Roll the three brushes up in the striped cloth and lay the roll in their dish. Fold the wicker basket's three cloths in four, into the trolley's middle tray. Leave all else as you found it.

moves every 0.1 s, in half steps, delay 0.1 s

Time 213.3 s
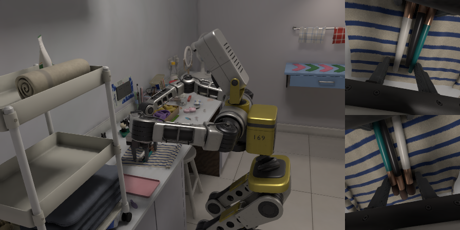C523 R464687584500600500405500531053e517616631 L455687559500600500595500469052e471616490

R492500503 L494500503500500500497
R492500503 L494500503
R493500504 L494500503500500500497
R493500504 L494500503
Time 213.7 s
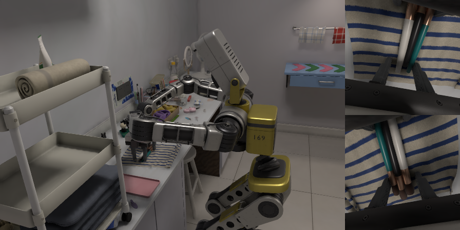C523 R462687585500600500405500531052e516617630 L454687559500600500595500469045e471616491

R494500503 L494500503
R496500502
hold
L500500500
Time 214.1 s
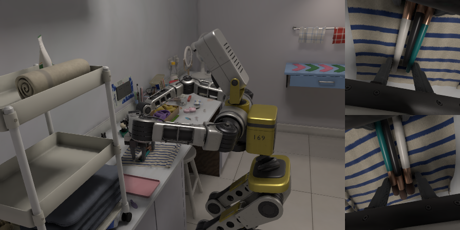C523 R461687586500600500405500531052e516617630 L452687560500600500595500469042e471617492

hold
hold
R500500500500498500500 L501500499500498500500e501492501
R500500500500496500497 L504500498
R501500499500496500500 L507500498500496500500
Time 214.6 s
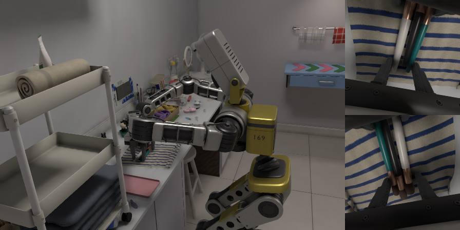C523 R461687586500600500405500530052e516617630 L453687560500600500595500470042e471616492

R501500499500496500500 L507500496500494500500
R503500500500494500500 L507500496500494500500
R501500501500494500500 L508500497499494499500
R500500500500496500500 L507500498
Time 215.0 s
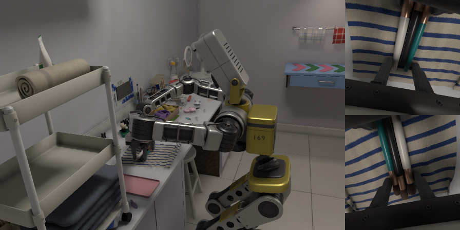C523 R461687585500600500404500527049e516617630 L454687559500600500596500473042e471615491

R500500500500496500500 L504500498500496500500
hold
L501500499
hold
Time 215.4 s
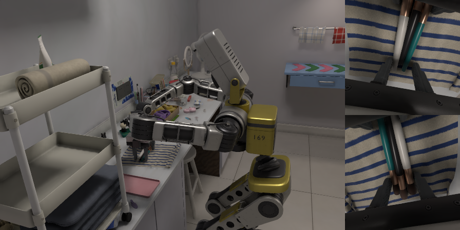C523 R461687585500600500403500524049e516618630 L455687559500600500597500476042e471615491

hold
R501498499500500500505 L500498500501502499506
R501494499 L499494501
R500488500 L499486499500500500500
